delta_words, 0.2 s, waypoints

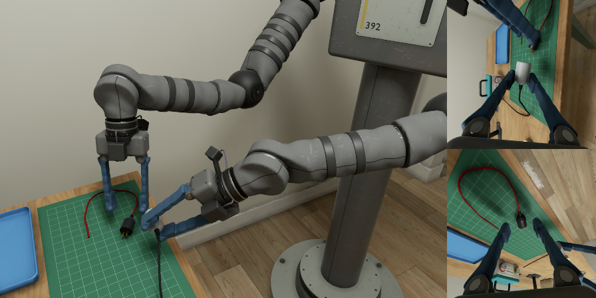R -211 534 602, -2 97 -26, 100 0 -6, 54. L -132 510 509, -83 55 -2, 54 83 15, 29. Camera 596, 0 54 84, 100 0 0

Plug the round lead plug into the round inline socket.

R left 1 down 12 near 3 L close 10
